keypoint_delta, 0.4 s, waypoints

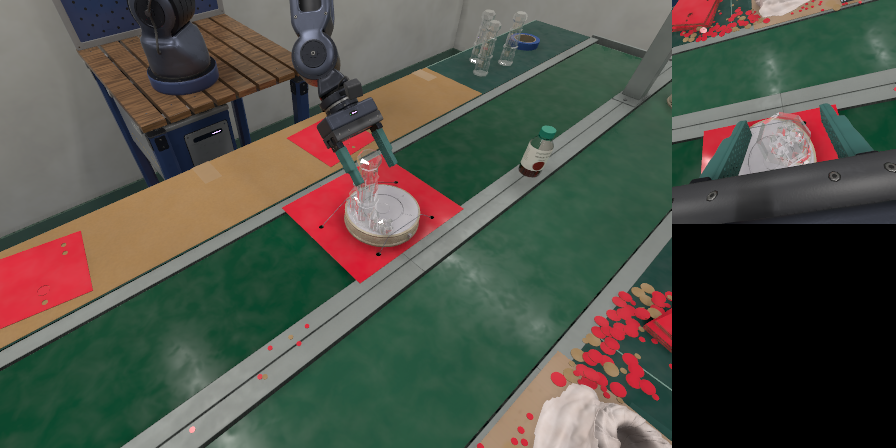R 71 451 552, 48 66 -58, -77 0 -64, 75. Camera 1388, 0 74 68, 100 0 0

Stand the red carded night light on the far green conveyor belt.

R488473515525503523471503480
